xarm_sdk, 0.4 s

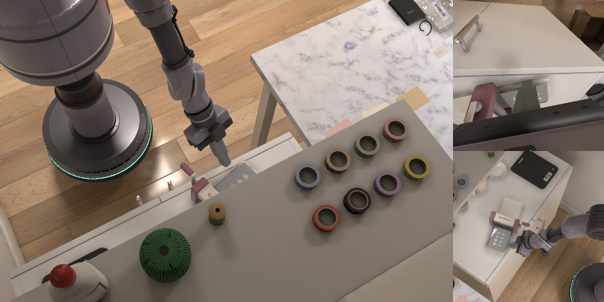R 238 -582 845, 14 -50 -86, 96 27 0, 0. Camera -31 -975 1998, 23 33 -92, 87 -49 4
arm.set_servo_cartesian([237.6, -582.3, 844.8, -179.8, 31.1, 105.8])
arm.set_gripper_position(0)

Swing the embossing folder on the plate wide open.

arm.set_servo_cartesian([238.0, -585.9, 835.7, -179.8, 31.3, 105.9])
